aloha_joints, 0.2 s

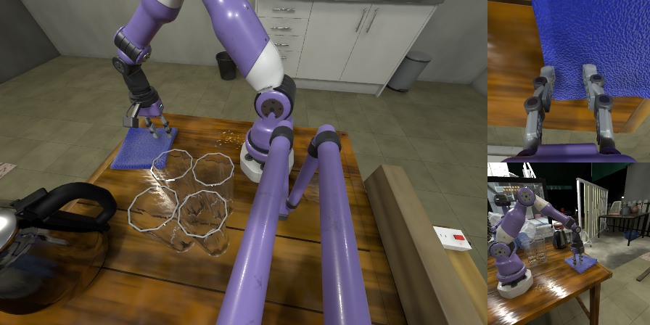R joints 7 31 103 0 46 -106, 333 -44 29, -1 0 -100, 99 15 -1, 30. Camera 12 325 400, 10 -62 -78, -99 -16 0
[0.131, 0.542, 1.795, 0.002, 0.810, -1.857, 0.36]

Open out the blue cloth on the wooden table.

[0.123, 0.569, 1.796, -0.002, 0.781, -1.846, 0.36]
